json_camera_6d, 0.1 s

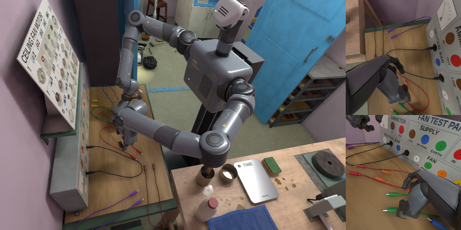R -287 44 1120, 10 83 54, -78 40 -48, 18, tips 17 22 107, 26 70 109, 6 44 75, -13 40 67. L -255 108 907, -68 12 72, -30 -94 -13, 18, tips 17 -22 108, 26 -70 109, 6 -44 75, -13 -40 67. Base. Camera 951, 16 -66 -74
{"right": {"position": [-0.287, 0.044, 1.120], "rotation": [0.618, 0.375, -0.691, -0.780, 0.404, -0.479], "gripper": 0.018, "thumb": [0.017, 0.022, 0.107], "index": [0.026, 0.070, 0.109], "middle": [0.006, 0.044, 0.075], "ring": [-0.013, 0.040, 0.067]}, "left": {"position": [-0.255, 0.108, 0.907], "rotation": [-0.667, 0.312, -0.677, -0.304, -0.943, -0.135], "gripper": 0.018, "thumb": [0.017, -0.022, 0.108], "index": [0.026, -0.070, 0.109], "middle": [0.006, -0.044, 0.075], "ring": [-0.013, -0.040, 0.067]}, "base": [0.000, 0.000, 0.000]}

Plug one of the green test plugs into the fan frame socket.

{"right": {"position": [-0.287, 0.044, 1.119], "rotation": [0.617, 0.376, -0.691, -0.781, 0.402, -0.478], "gripper": 0.018, "thumb": [0.017, 0.022, 0.107], "index": [0.026, 0.070, 0.109], "middle": [0.006, 0.044, 0.075], "ring": [-0.013, 0.040, 0.067]}, "left": {"position": [-0.255, 0.107, 0.906], "rotation": [-0.668, 0.309, -0.677, -0.309, -0.943, -0.125], "gripper": 0.018, "thumb": [0.017, -0.023, 0.108], "index": [0.026, -0.070, 0.109], "middle": [0.006, -0.044, 0.075], "ring": [-0.013, -0.040, 0.066]}, "base": [0.000, 0.000, 0.000]}
